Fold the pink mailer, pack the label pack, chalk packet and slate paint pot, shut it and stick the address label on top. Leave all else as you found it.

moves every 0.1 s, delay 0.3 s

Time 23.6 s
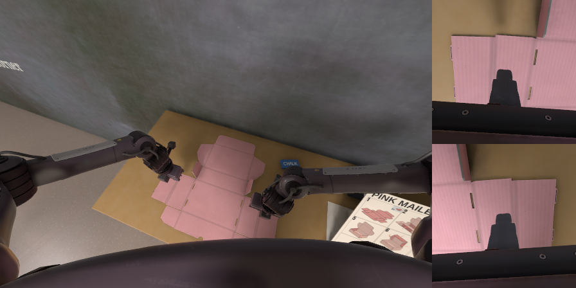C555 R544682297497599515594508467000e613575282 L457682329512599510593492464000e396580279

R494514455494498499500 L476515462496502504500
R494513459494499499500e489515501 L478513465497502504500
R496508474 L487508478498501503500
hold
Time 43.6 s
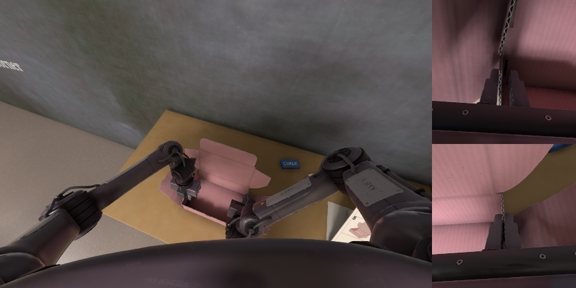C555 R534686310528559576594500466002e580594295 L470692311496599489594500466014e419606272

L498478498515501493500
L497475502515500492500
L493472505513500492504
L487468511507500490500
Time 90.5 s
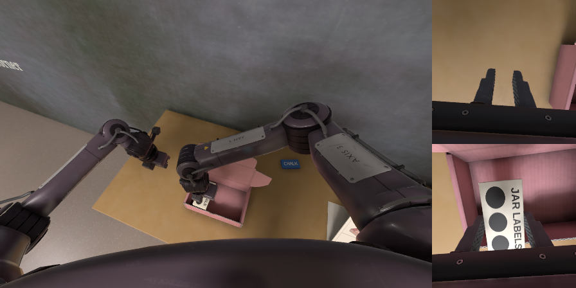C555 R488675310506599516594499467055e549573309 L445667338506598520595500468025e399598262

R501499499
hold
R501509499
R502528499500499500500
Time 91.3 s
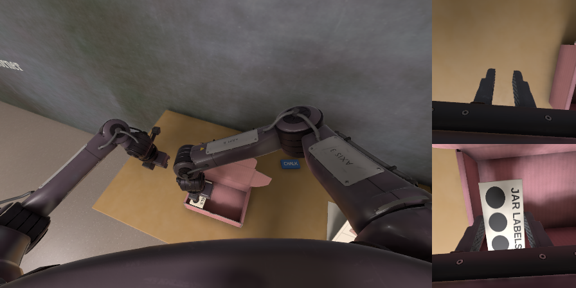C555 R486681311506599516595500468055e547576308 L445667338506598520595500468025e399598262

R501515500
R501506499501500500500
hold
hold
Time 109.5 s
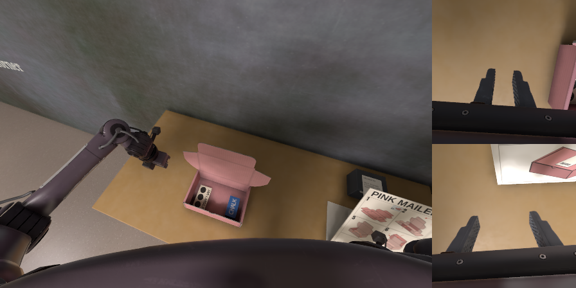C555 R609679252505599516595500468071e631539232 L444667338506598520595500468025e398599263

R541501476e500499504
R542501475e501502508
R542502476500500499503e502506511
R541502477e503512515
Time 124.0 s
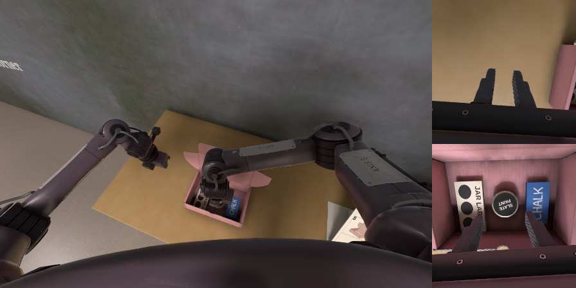C555 R503675306504599517597501476060e570582305 L445667338506598520595500468025e398599262

R501489499500482501497
R501489499500482501500
R501489500501482500497
R502490499501482500500
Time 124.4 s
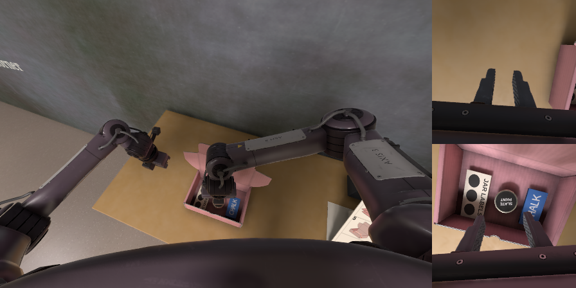C555 R503668306499598517600500504054e572574308 L444668338506598520595500468025e398599262

R502490499500482500500
R502489500500481501500
R502489500500481501497
R503490499500482500500
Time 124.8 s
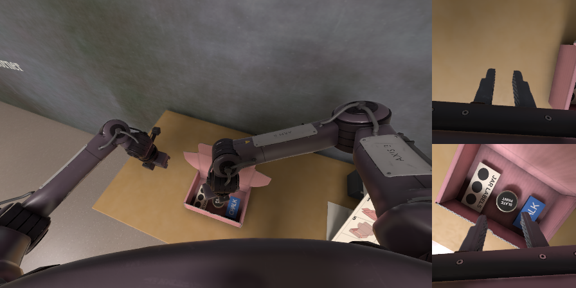C555 R503663306493598517595501532048e576570308 L444668338506598520595500468025e398599262

R503490499500482500497
R503490500500482501500
R503490500500482501497
R504490500501482500500e508486500
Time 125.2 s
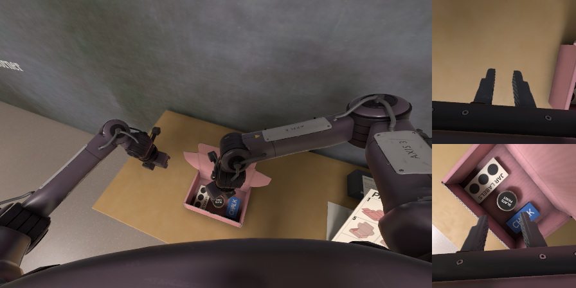C555 R504659306489598515584501555045e581565308 L444668338506598520595500468025e398599262

R504491499501482500500
R504490499500482501500
R504490500500482501497
R504490500500482500500
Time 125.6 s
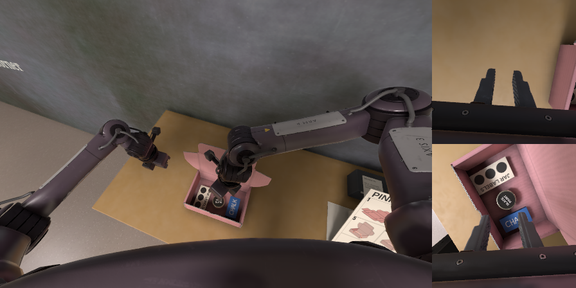C555 R505654306484598511562501578039e585560308 L444667338506598520595500468025e398599262

R504490500500482500497
R504490499500482500500
R504490499500482501497
R504490500500482501500
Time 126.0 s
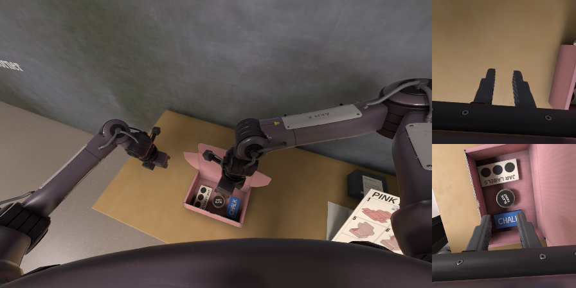C555 R507650307481598506538502592036e589556306 L444667338506598520595500468025e398599262

R504491500501483500500
R503495499501489500500
hold
hold
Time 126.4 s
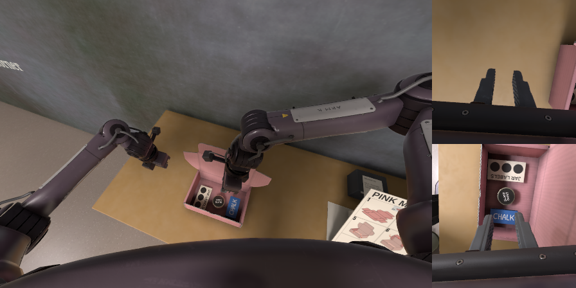C555 R508646307479598501511502599030e592552305 L444667338506598520595500468025e398599262

B499501499
B493504490
B483510475
B472518458
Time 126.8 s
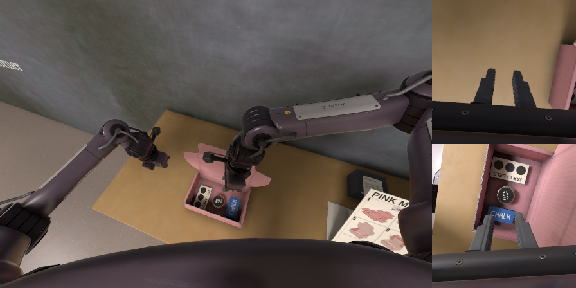C555 R509645307479598499501501600030e593551305 L444667338506598520595500468025e398599262

R500497494 B463524445
B458527438
B458528438
B462525443
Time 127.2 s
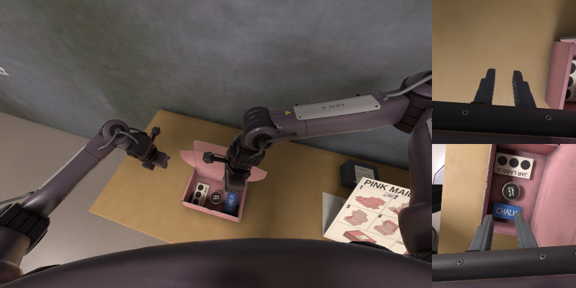C556 R509645305479598499501501600030e592551302 L444667336506598519595500468025e397598259

B470520454
B481513468
B492506486
hold
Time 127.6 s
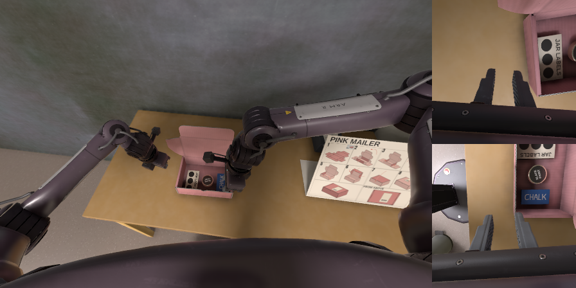C555 R509644308479598500501500600030e592551307 L444667338506598520595501468025e398599264

hold
hold
R501498495500500500500
hold
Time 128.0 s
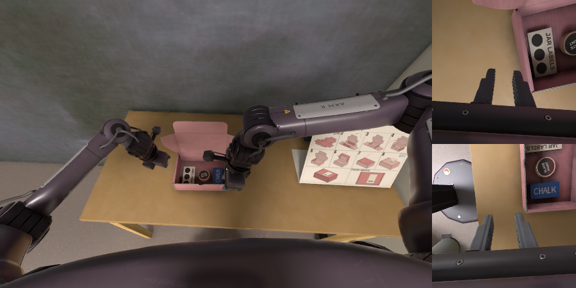C555 R509645308479598499501501600030e593551306 L445668339506598520595500468025e399599264

hold
hold
hold
hold
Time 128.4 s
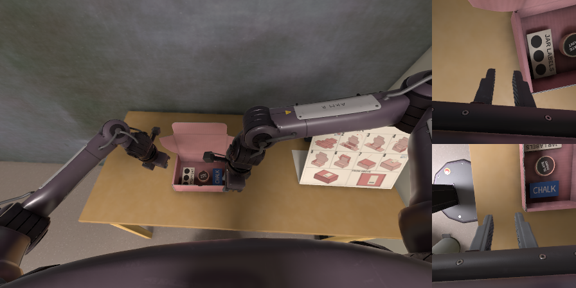C555 R509645307479598499501501600030e593551305 L444667337506598520595500468025e398599262

R507494516 L497496504501507499500
R512488532 L493492507502514497503
R513486538 L492491509502516496500
R514488538 L492492510502516497500
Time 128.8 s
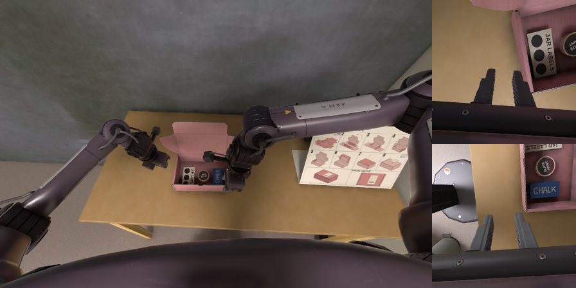C555 R509645307479598499501501600030e593551305 L444667338506598520595500468025e398599262

R514491539 L492492510503517497500
R514494540 L492492509502517496500
R514499540 L492492509502516496500
R514504539 L492491509502516497500
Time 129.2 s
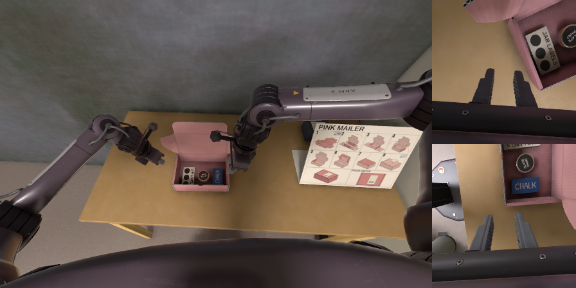C555 R514640323479598499501501600030e596547303 L441664342515597520585497447028e395595263

R514508538 L492492508502516497500e497486512
R514510537 L493492509502516497500e496482514
R513511537 L492491509503516497500e498482515
R513511535 L492491508502516496500e501483516
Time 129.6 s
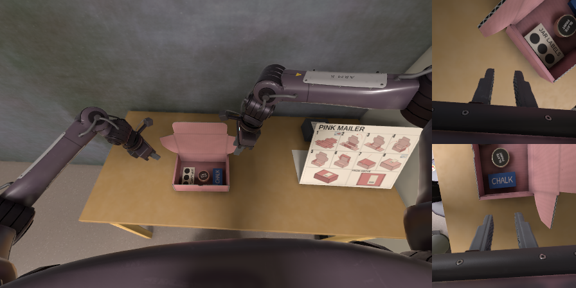C555 R520639341479598499501502600030e594546304 L437661346525595518568495427028e394592265

R508507521 L493491508502516496500e504484519
L495491508502516497503e506484520
R501499498 L496491508502516497500e509483523
L496491508502516497500e513483525
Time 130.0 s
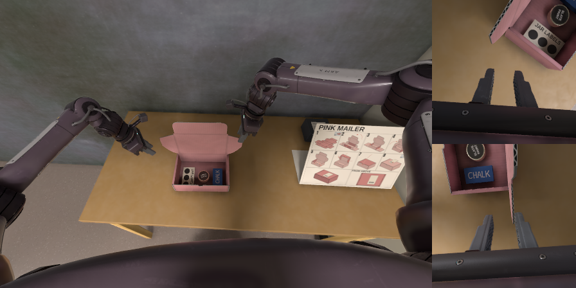C556 R526644358479598499501502600030e588548307 L433658351534593513548495412028e392584270

L499491508502517497500e517483526
L504491509502516497500e521483528
L516490511502515497500e525480528
L526489510502513497500e525479527
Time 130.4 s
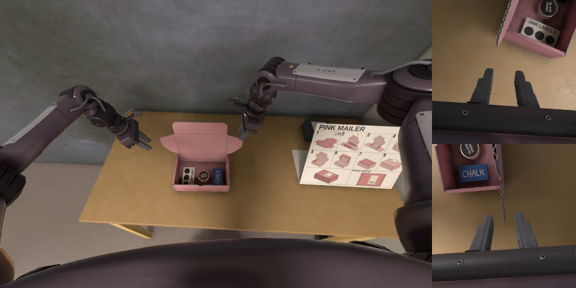C556 R527645360479598499501501600030e587549307 L431654355542591507524496403031e394576278

L520492505502508499500e517487517
hold
hold
R499499498
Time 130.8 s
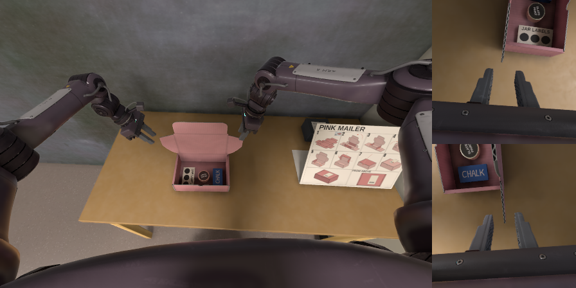C556 R527645360479598499501501600030e587548307 L437650360547588499501498400031e402568288

hold
hold
L503499498
L504498497
